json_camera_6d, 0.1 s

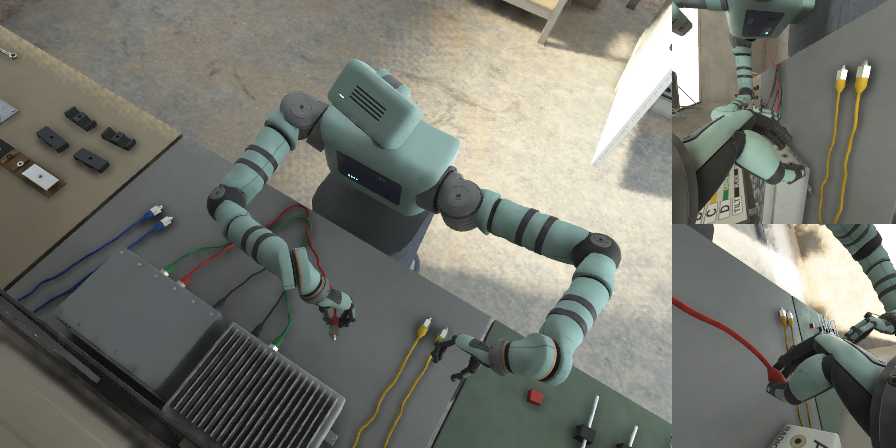R -1 216 1108, -9 75 66, 100 6 7, 13, tips 13 25 104, 19 51 105, 5 51 105. L 223 287 997, -49 70 52, 60 70 -38, 34, tips 13 -16 105, 20 -62 106, 5 -63 106. Base. Camera 1141, 9 -53 -85
{"right": {"position": [-0.001, 0.216, 1.108], "rotation": [-0.011, -0.659, 0.752, 0.996, 0.059, 0.066], "gripper": 0.013, "thumb": [0.013, 0.025, 0.104], "index": [0.019, 0.051, 0.105], "middle": [0.005, 0.051, 0.105]}, "left": {"position": [0.223, 0.287, 0.997], "rotation": [0.631, -0.133, 0.764, 0.604, 0.703, -0.376], "gripper": 0.034, "thumb": [0.013, -0.016, 0.105], "index": [0.020, -0.062, 0.106], "middle": [0.005, -0.063, 0.106]}, "base": [0.000, 0.000, 0.000]}

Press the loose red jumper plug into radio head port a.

{"right": {"position": [0.012, 0.248, 1.089], "rotation": [0.185, -0.625, 0.759, 0.971, 0.235, -0.043], "gripper": 0.000, "thumb": [0.015, 0.043, 0.098], "index": [0.018, 0.041, 0.102], "middle": [0.005, 0.043, 0.101]}, "left": {"position": [0.223, 0.286, 0.997], "rotation": [0.631, -0.132, 0.764, 0.603, 0.703, -0.377], "gripper": 0.034, "thumb": [0.013, -0.016, 0.105], "index": [0.021, -0.063, 0.105], "middle": [0.005, -0.063, 0.106]}, "base": [0.000, 0.000, 0.000]}
